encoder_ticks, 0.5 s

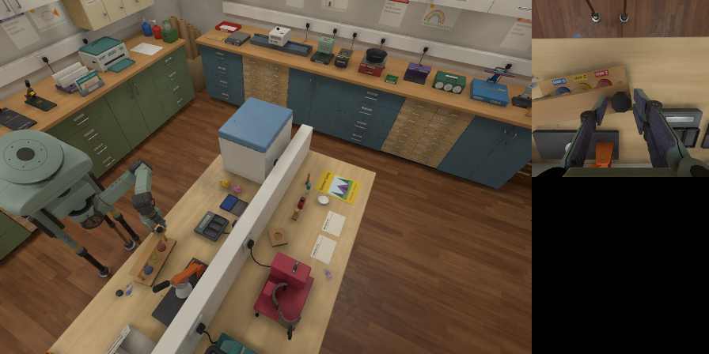R joints -75 108 62 107 63 109 138, 614 120 162, 0 0 -100, -2 100 0, 42. Torso joints 588. Base. Camera 1410 -208 1384, -30 56 -77, 88 48 1
1192,3280,2757,3270,2763,3288,3615,42,588,0,0,2048

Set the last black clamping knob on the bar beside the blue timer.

1211,3367,2710,3311,2721,3211,3401,42,588,0,0,2048
